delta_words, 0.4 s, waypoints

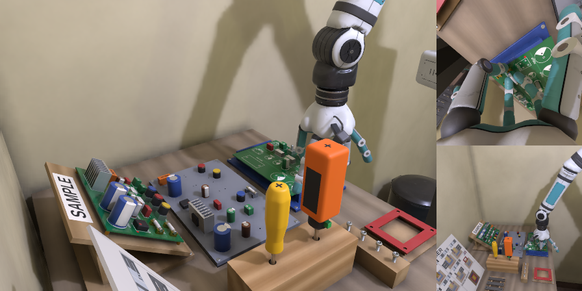R 210 374 619, 0 100 0, -53 0 85, 17, tips 0 -17 145, 104 -34 137, 10 13 146, -10 12 146, -103 -34 136. Base. Camera 420, -1 45 89, 100 3 0

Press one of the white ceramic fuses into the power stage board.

R down 5 near 1 tipaway 0 close 1t500500500i500499500m499499499r501499499l500500500 B500500500
